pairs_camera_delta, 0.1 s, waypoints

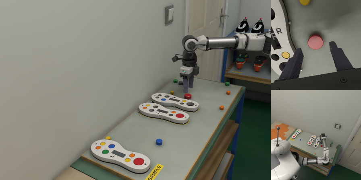R 260 -11 1238, 6 90 43, 55 -39 74, 52. Base. Camera 623, -5 -90 -44

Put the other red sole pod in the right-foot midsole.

position x=+0 y=+5 z=+3 rotation rx=+0.1 ry=+0.0 rz=+0.2 | base forward=+0 left=+0 turn_left=+0.0
